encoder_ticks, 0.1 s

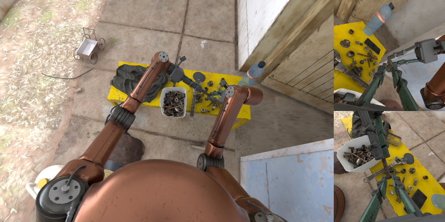R joints 42 -6 16 111 13 -111 112, 687 -186 613, 37 37 -85, 91 -35 24, 20. L joints 64 11 -13 63 85 -87 151, 713 -102 637, -23 -87 -43, -78 -10 62, 21. Torso joints 158. Camera 249 8 1422, 36 5 -93, 15 -99 0
2527,1980,2228,3306,2191,789,3327,20,2771,2177,1896,2763,3017,1057,3766,21,158

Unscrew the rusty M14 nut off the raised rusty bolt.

2527,1979,2228,3307,2191,788,3328,0,2767,2177,1896,2770,3014,1061,3777,17,158
